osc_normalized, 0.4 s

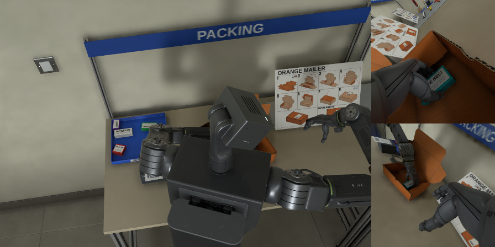R 482 -297 236, -17 12 -98, 58 82 0, 70, tips 13 -2 104, 18 81 105, 3 81 105, -11 81 102, -23 80 90. L 475 -45 19, 0 0 -100, -64 77 0, 40, tips 13 -15 105, 18 -68 106, 4 -67 105, -10 -67 102, -23 -64 92. Base. Camera -466 -101 1327, 61 23 -76, 29 -96 -5

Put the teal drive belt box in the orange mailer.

[0.000, 0.000, 0.000, 0.000, 0.000, 0.000, -0.75, 0.000, 0.000, 0.000, 0.000, 0.000, 0.000, 0.000, 0.000, 0.000, 0.000, 0.000, 0.000, 0.000, 0.000, 0.000, 0.004, -0.061, 0.031, 0.001, 0.000, -0.007, 0.37, 0.000, 0.000, 0.000, 0.000, 0.000, 0.000, 0.000, 0.000, 0.000, 0.000, 0.000, 0.000, 0.000, 0.000, 0.000, 0.000, 0.000, 0.000]
